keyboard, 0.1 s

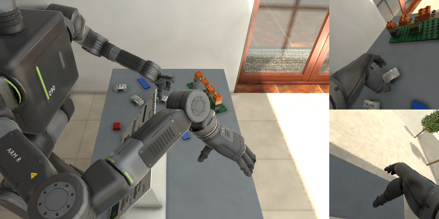R 156 593 434, 0 100 0, 99 0 -15, 96, tips 15 -12 123, 21 106 124, 4 106 125, -13 107 122, -28 104 102. L -2 876 1050, 0 100 0, -40 0 -92, 62, tips 14 -8 124, 24 -85 126, 6 -85 125, -10 -40 66, -21 -39 59. Base. Camera 1688, 0 69 73, 100 0 0

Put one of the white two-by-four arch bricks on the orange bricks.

L> a1 x1
